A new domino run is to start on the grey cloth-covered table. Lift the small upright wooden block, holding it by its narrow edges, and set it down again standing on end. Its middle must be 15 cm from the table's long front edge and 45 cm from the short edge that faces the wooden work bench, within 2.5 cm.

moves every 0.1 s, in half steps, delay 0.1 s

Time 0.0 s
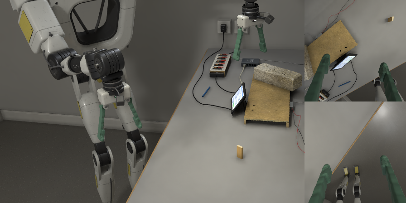C527 R457674535500600500411500455124e405633604 L587652627500600500411500455124e583547694

hold
R499508501 L500508500e506520500
R497522503501500501500e500522500 L499522501501500501500e516554504
R499538504e503542500 L499536504e523584505
R500542503501500501500e508556500 L500540503501500501500e525596505
R501540501e513560501 L501540501e521586504
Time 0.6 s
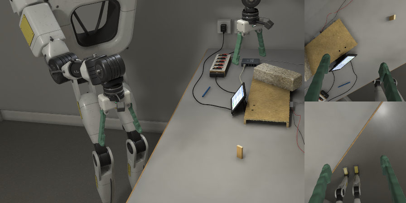C527 R457681536499600501411500455124e405637604 L587658627499600501411500455124e586558695

R501538499e516558501 L503540500e517562500
R500540500e517556503 L500536497e513544498
R494558506504500501500e510558504 L499534499499500499500e511538500
R494566511506500503500e506558503 L500526497e510532501
R496552510504500501500e501544504 L503516497e507522501
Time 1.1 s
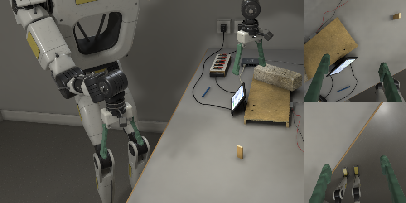C527 R456695537498600503411500455124e408654605 L587669627499600501410500455124e591575695

R497528506503500500500e500522503 L501504499499500499500
L500496497
hold
hold
hold
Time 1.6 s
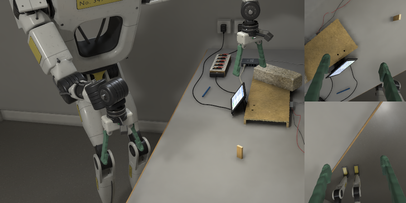C527 R456699538498600504411500455124e409659605 L587669627500600500410500455124e592578696

L499504499500502500460
L494510486499510501460e497496492
L490516468496518501460e494492480
L484524451493526501500e493502473
L481528439490534501460
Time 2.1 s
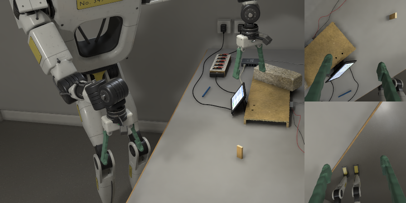C527 R456700538498600504411500455124e409660605 L586672622499600498407498464108e591577693

L480532438489536503460
L481532439489536503473
L480532441487536502500
L480532441489536500500
L478534439489536500500
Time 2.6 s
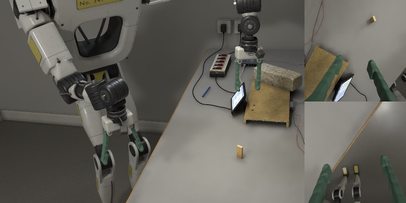C527 R456700538498600504411500455124e409660605 L580681605495599489400494498060e588581683

L478536439489536503500
L478536442489534503500
L480536444487534502500
L480538444489536500500
L478538445490536501500
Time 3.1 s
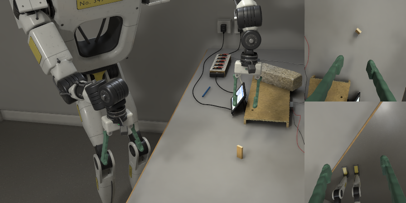C527 R456700538498600504411500455124e409660605 L574690590488598483405494532060e584587672

L478542445489536503500e473520456
L478544448487536502500
L480546452489536500500
L478548456490534501500
L481546462490530501500
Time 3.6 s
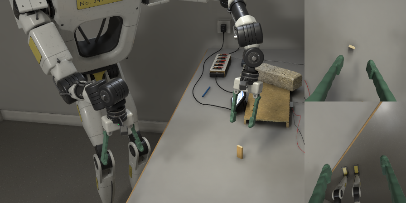C527 R456700538498600504411500455124e409660605 L568702575479596480422496563060e575593659

L484544470490526501500
L489534480492522500500
L493526490494516500500
L496514496
hold
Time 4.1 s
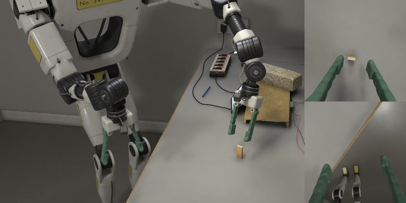C527 R456700538498600505411500455124e409660605 L564712570473594479437500578060e567601651

hold
hold
L508510494
L517522489
L508538489
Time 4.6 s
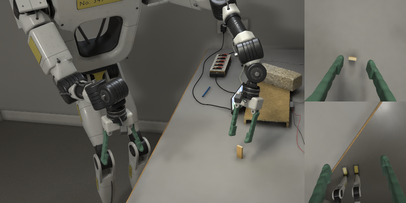C527 R456700538498600505411500455124e409660605 L566713569473594478437500577060e566603650

L494548489
L489548489
L490540490
L493530493
L494522494
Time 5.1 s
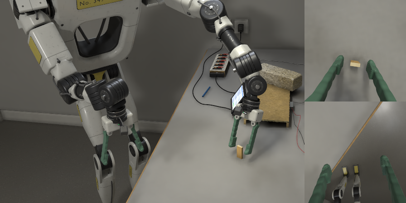C527 R456700538498600505411500455124e409660605 L564724566473594479437499577060e555613644

L497512497
hold
hold
hold
L500500500500500500460
L500500500500500500460
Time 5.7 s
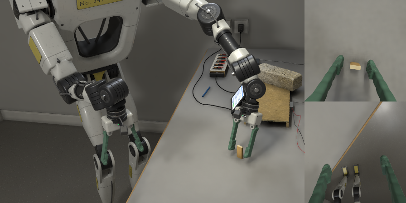C527 R456700538498600505411500455124e409660605 L564726566474594478437500577060e552616643

L500500500500500500460
L500500500500500500460
L500500500500500500460
L500500500500500500468
hold
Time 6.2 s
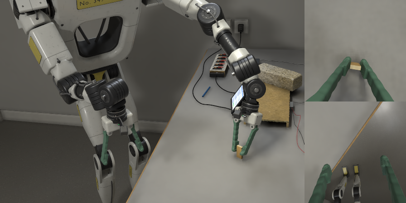C527 R456700538498600505411500455124e409660605 L564726566473594478437500577022e552616643

hold
L500492500
L499476499
L491462497
L480454494
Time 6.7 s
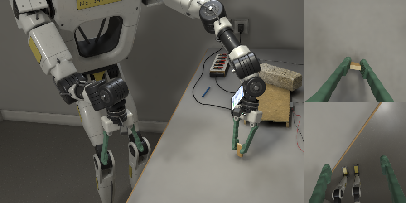C527 R456700538498600505411500455124e409660605 L564723565474594478437500577022e555613643

L479462496
L489480497
L496496499
hold
hold
